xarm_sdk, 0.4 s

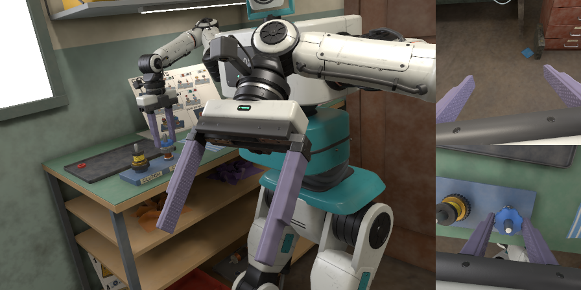R 185 -430 89, 0 0 -100, -99 -11 0, 51. L 511 319 210, 69 20 -69, 29 -96 0, 128. Base. Camera 687 615 429, -53 -78 -31, -79 59 -14
right.set_servo_cartesian([185.3, -430.2, 89.1, 179.9, -0.1, -83.6])
right.set_gripper_position(339)
left.set_servo_cartesian([510.7, 318.8, 210.5, 179.7, -46.0, 16.9])
left.set_gripper_position(850)
base.move(0.0, 0.0, 0.0)

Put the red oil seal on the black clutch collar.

right.set_servo_cartesian([185.3, -430.1, 93.6, 180.0, -0.1, -83.6])
right.set_gripper_position(419)
